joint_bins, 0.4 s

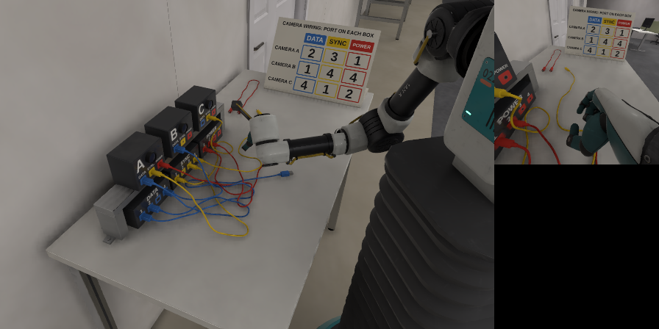R joints -2 24 91 -23 -97 143, 350 -529 53, 35 -38 -86, -70 -71 3, 11, tips 18 28 106, 17 66 108, 6 43 74, -10 40 66, -22 39 59. Torso joints 452. Base. Camera 550 410 722, -16 -77 -62, -98 19 1

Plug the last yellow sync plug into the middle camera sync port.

124 164 129 173 97 137 29 128 128 128 128 128 128 128 128 128 128 128 128 128 128 128 128 128 128 128
